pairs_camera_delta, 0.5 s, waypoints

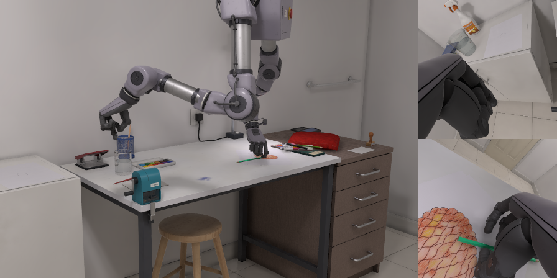R 233 87 2560, -1 98 22, 33 21 -92, 14, tips 16 25 109, 22 64 110, 5 43 74, -11 40 66, -27 37 60. L -303 -8 1791, -1 97 22, 96 7 -26, 0, tips 21 -44 80, 20 -47 125, 5 -44 74, -11 -40 67, -27 -38 59. Base. Camera 660, 1 -97 -22

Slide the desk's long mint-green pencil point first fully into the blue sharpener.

R: position x=+1 y=+2 z=+1 rotation rx=+0.2 ry=+0.0 rz=-0.2 grip=-3 thumb thumb_x=+0 thumb_y=+4 thumb_z=+0 index index_x=+0 index_y=+1 index_z=+0 middle middle_x=+0 middle_y=+0 middle_z=+1 ring ring_x=+0 ring_y=+0 ring_z=+1 little little_x=+0 little_y=+1 little_z=+0 | L: position x=+0 y=+0 z=+0 rotation rx=+0.0 ry=+0.0 rz=+0.0 thumb thumb_x=+0 thumb_y=+0 thumb_z=+0 index index_x=+0 index_y=+0 index_z=+0 middle middle_x=+0 middle_y=+0 middle_z=+1 ring ring_x=+0 ring_y=+0 ring_z=+0 little little_x=+0 little_y=+0 little_z=+0 | base forward=+0 left=+0 turn_left=+0.0
